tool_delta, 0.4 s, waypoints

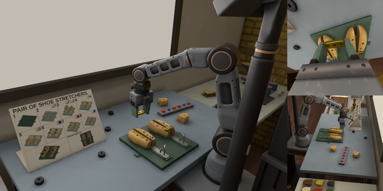R 13 487 934, 0 100 1, 80 0 59, 52. Base. Camera 600, 2 40 92, 100 -5 0

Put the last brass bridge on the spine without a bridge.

R394469501500499495489 B500500500
